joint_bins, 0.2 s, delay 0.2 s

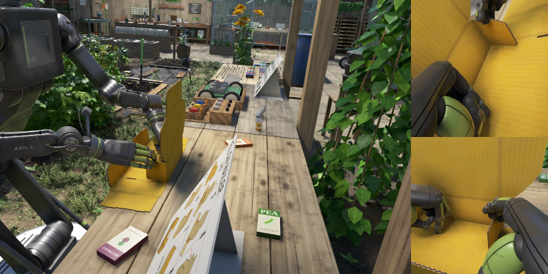R joints 10 49 -36 109 41 -23 53, 459 -139 68, 16 69 -71, 98 -2 19, 96, tips 16 -20 119, 21 113 119, 6 114 122, -13 114 118, -28 110 99. L joints 33 14 -45 82 41 -50 -12, 523 -19 14, 11 -14 -98, -63 75 -18, 0, tips 21 -44 80, 19 -38 120, 7 -44 74, -10 -40 66, -23 -39 60. Torso joints 443. Base. Camera 763 -1017 514, -8 93 -37, 99 11 5

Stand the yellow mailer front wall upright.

128 127 127 126 128 129 127 255 128 128 128 128 128 128 127 127 128 128 128 128 128 128 128 128 128 128 128 128 128 128 1 128 128 128 128 127 128 128 128 128 128 128 128 128 128 128 128 128 128 128
